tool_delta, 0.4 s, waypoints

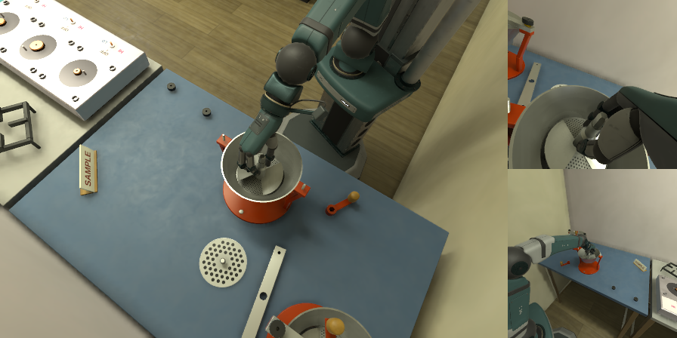R 36 591 286, 14 97 -22, -82 -1 -57, 16, tips 15 30 124, 21 62 126, 4 61 125. Camera 741, 3 90 43, 100 -3 0

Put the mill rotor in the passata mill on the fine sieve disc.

R501499501506477470486t500509498i500493498m501498499
